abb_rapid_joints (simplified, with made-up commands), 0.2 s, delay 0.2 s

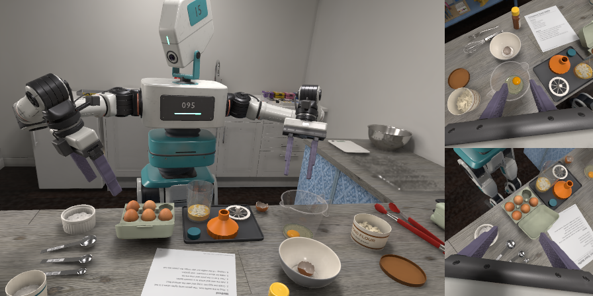R joints 88 51 -66 80 -71 111 -90, 468 -275 182, -19 34 -92, 81 58 5, 108. L joints 69 66 -43 113 -94 90 13, 496 283 191, 43 -25 -87, -50 -87 1, 56. Torso joints 343. Base. Camera 1180 -193 537, -89 30 -34, 28 96 8
T_ROB_R: MoveAbsJ [88.3,51.2,-65.9,79.6,-71.2,111.1,-89.8], v10, fine, tool0;
T_ROB_R: g_MoveTo 107.7;
T_ROB_L: MoveAbsJ [69.2,65.8,-43.4,113.2,-93.8,89.6,13.1], v10, fine, tool0;
T_ROB_L: g_MoveTo 55.9;
Set_torso [343.0];
Set_base [0.0,0.0,0.0];

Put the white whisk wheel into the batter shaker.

T_ROB_R: MoveAbsJ [101.4,45.8,-79.1,84.1,-70.5,110.0,-90.0], v300, fine, tool0;
T_ROB_R: g_MoveTo 112.7;
T_ROB_L: MoveAbsJ [75.4,51.9,-52.0,125.0,-98.0,99.7,40.1], v400, fine, tool0;
T_ROB_L: g_MoveTo 40.0;
Set_torso [344.0];
